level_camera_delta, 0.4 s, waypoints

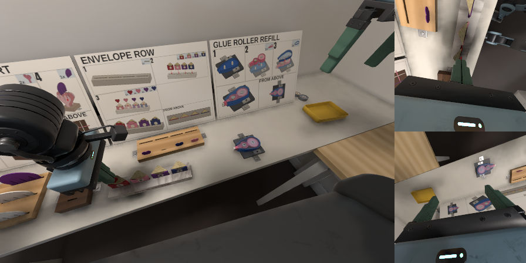R 327 122 287, 0 100 0, -97 0 -23, 110. L -224 331 119, 1 100 0, 25 0 -97, 1. Base. Camera 1224, 0 77 63, 100 0 0

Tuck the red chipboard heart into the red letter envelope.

L502508503500500501499
